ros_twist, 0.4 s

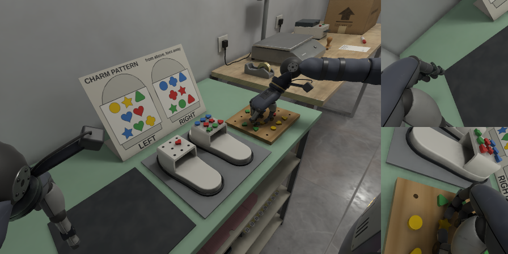R 486 -295 16, 1 2 -100, 39 92 2, 8, tips 18 30 106, 18 62 108, 6 43 68, -10 40 60, -21 40 55. L 482 356 174, 0 0 -100, -100 -2 0, 96, tips 15 12 123, 21 -103 125, 4 -106 126, -13 -107 121, -28 -104 102. Camera 158 303 491, 64 -50 -58, -67 -74 -10

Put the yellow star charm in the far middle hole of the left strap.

right_twist: {linear: {x: 0.010, y: 0.029, z: 0.081}, angular: {x: 0.00, y: 0.00, z: 0.00}}
right_gripper: {position: 0.005}
right_thumb: {thumb_x: 0.000, thumb_y: 0.000, thumb_z: 0.000}
right_index: {index_x: 0.000, index_y: 0.000, index_z: 0.000}
right_middle: {middle_x: 0.000, middle_y: 0.003, middle_z: 0.003}
right_ring: {ring_x: 0.000, ring_y: 0.000, ring_z: 0.000}
right_little: {little_x: 0.000, little_y: 0.000, little_z: 0.000}
left_twist: {linear: {x: 0.000, y: 0.000, z: 0.000}, angular: {x: 0.00, y: 0.00, z: 0.00}}
left_gripper: {position: 0.096}
left_thumb: {thumb_x: 0.000, thumb_y: 0.000, thumb_z: 0.000}
left_index: {index_x: 0.000, index_y: 0.000, index_z: 0.000}
left_middle: {middle_x: 0.000, middle_y: 0.000, middle_z: 0.000}
left_ring: {ring_x: 0.000, ring_y: 0.000, ring_z: 0.000}
left_little: {little_x: 0.000, little_y: 0.000, little_z: 0.000}
